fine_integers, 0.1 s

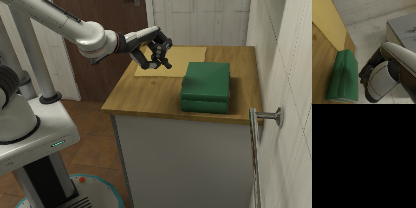R 251 537 169, 41 56 -72, -52 79 31, 0, tips 30 63 114, 25 69 177, 9 62 105, -14 57 94, -32 55 84. Camera 995 73 620, -72 39 -57, 53 85 -9
25143,53672,16900,-5759,24161,6412,0,2984,6317,11413,2463,6853,17708,867,6170,10532,-1415,5665,9401,-3161,5536,8443

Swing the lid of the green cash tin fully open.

23827,55382,13596,-6209,24016,6795,0,2979,6313,11406,2466,6840,17707,842,6206,10595,-1417,5666,9390,-3160,5536,8434
